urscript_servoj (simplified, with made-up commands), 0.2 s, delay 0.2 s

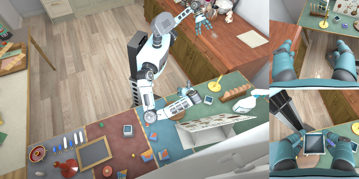R joints 38 48 -29 118 112 -101 29, 333 -122 222, -39 59 -70, 83 55 0, 40, tips 19 -28 131, 19 28 131, -19 34 132, -19 -34 132. L joints -38 49 88 120 -71 102 -118, 300 466 328, 62 -36 -70, -50 -87 0, 112, tips 19 66 131, 19 -66 131, -19 -66 131, -19 66 131. Torso joints 738. Base. Camera 367 -823 1233, -30 45 -84, 88 47 -7
right: servoj([0.6695, 0.8463, -0.5082, 2.0571, 1.9616, -1.7674, 0.5005])
right: rq_move(165)
right: set_thumb([0.019, -0.028, 0.131])
right: set_index([0.019, 0.028, 0.131])
right: set_middle([-0.019, 0.034, 0.132])
right: set_ring([-0.019, -0.034, 0.132])
left: servoj([-0.6656, 0.8627, 1.5428, 2.1003, -1.2450, 1.7769, -2.0665])
left: rq_move(0)
left: set_thumb([0.019, 0.066, 0.131])
left: set_index([0.019, -0.066, 0.131])
left: set_middle([-0.019, -0.066, 0.131])
left: set_ring([-0.019, 0.066, 0.131])
set_torso([0.738])
set_base([0.000, 0.000, 0.0000])

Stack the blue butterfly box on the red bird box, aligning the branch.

right: servoj([0.6203, 1.0893, -0.5272, 2.1209, 2.1311, -1.8452, 0.1864])
right: rq_move(164)
right: set_index([0.019, 0.028, 0.132])
right: set_middle([-0.019, -0.010, 0.115])
right: set_ring([-0.019, 0.010, 0.115])
left: servoj([-0.6654, 0.8628, 1.5439, 2.1000, -1.2443, 1.7778, -2.0664])
